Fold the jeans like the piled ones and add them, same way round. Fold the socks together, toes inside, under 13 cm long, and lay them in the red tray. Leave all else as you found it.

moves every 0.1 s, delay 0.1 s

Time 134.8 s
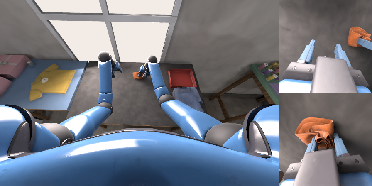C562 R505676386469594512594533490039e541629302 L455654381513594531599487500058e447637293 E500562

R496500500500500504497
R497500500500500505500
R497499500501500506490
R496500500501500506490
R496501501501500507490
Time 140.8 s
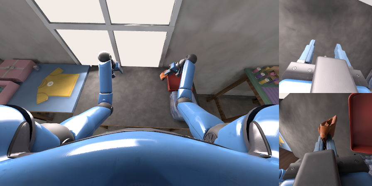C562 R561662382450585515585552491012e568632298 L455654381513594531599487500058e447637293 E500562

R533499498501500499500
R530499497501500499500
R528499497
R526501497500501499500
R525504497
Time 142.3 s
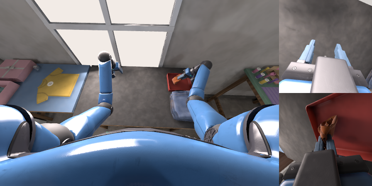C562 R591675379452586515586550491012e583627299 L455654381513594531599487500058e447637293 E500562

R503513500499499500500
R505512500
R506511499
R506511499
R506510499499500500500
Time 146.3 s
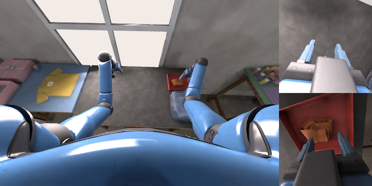C562 R604676378491599510599510490069e578628299 L455654381512594531599487500058e447637293 E500562

R497485500499500497500
R498490500
hold
hold
hold
R494491499502500500503 L498500497500500500504
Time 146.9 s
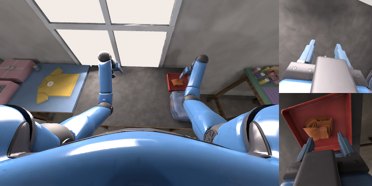C562 R603672378494599509599507490069e577628300 L455654381513594531599487500058e447637293 E500562

R487482497505500499505 L497500495501500500507
R483480496505499499500 L496500494
R482481495505499500508 L496500493500500501509
R482483495505499500500 L497499494
R481486496505499500503 L497500495500500501500
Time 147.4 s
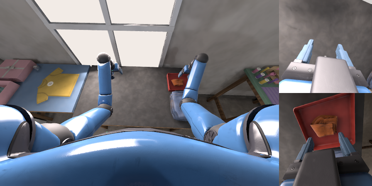C562 R597663376495599516599507491077e574632296 L454654378512594531599487500067e447638291 E500562

R479489495504499500500 L497500495501500501500
R478491495504499500500 L497500494501501501505
R476493494504499500500 L496500494
R475495493502500499504 L496499494500500501500
R472496492501500499500 L497499494
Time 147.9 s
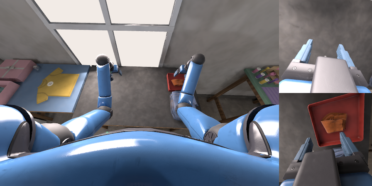C562 R585657374495597525600507494080e568637291 L452654375511594532599489499072e446640288 E500562

R469496492501499500500 L497500494500500501505
R467496492502499500500 L496501494
R466497491502499499503 L496500495501500501500
R465497490 L497499495
R464498490501500500500 L497500494500501501505
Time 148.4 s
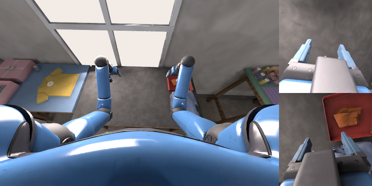C562 R568655369497596528600505495087e560641285 L450654372509594533600491499077e446641285 E500562

R464498491502499500500 L496500494500501501500
R465498491502499499503 L496500494500500501500
R465498490 L497500494500500501500
R466499490501499500500 L497500495501500501504
R469499492502499500500 L496499495501500501500
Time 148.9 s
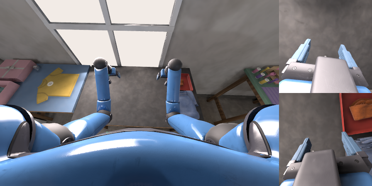C562 R548654364498595530600504496090e552643280 L448654369508594533600493498082e445642283 E500562

R471499492502499500503 L497500494500500501503
R473499492501500499500 L497500494500500501500
R474500492 L497500494500501501500
R476500493500500499500 L496500494500501501500
R477500493501500498500 L496500494500500501505
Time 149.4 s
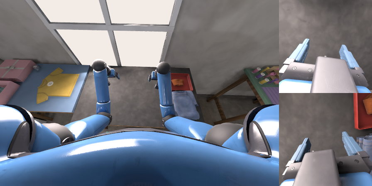C562 R532654359499594533600502496093e547645276 L446654366506594534600494498089e445644280 E500562

R478499494 L497499495501500501500
R481499494501499499500 L498499495
R488500496 L498500497500500501500
R496500499500500500500 L499500499
hold
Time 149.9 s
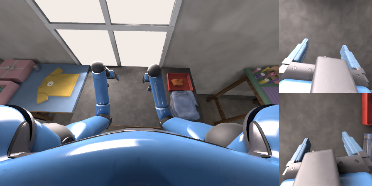C562 R521654356501594534600500497093e543645275 L444654364504594535600496498094e445645278 E500562

R501500500
hold
hold
hold
hold
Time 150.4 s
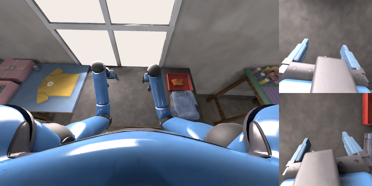C562 R521654356501594534600500497093e543645275 L444654364504594534600496498094e445645278 E500562

hold
hold
hold
hold
hold
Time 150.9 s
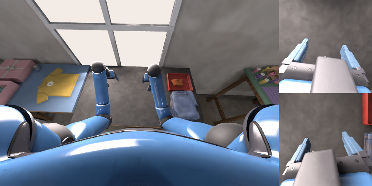C562 R521654356501594534600500497093e543645275 L444654364504594534600496498094e445644277 E500562

done
